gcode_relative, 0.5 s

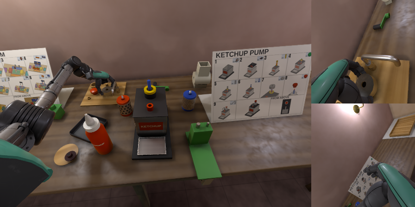R 421 -264 584, 45 82 -37, 79 -55 -26, 96, tips 15 -12 123, 21 106 124, 4 106 125, -13 107 122, -28 104 102. L 584 528 30, -1 -1 -100, -94 35 0, 51, tips 15 -12 124, 24 -79 125, 6 -78 125, -10 -40 64, -21 -39 57. Base. Head 22 39. Camera 125 33 518, 65 29 -70, 37 -93 -4

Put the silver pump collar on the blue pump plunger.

T2 G91 G1 X-0.9 Y-5.5 Z64.1 A0.1 B0.0 C5.1 S35.4
T2 M100 (thumb) -0.8 -2.3 -1.1
T2 M100 (index) 0.0 2.9 -1.1
T2 M100 (middle) -0.3 3.2 -1.2
T2 M100 (ring) 0.2 0.2 -4.9
T2 M100 (little) -0.1 -0.1 -3.6
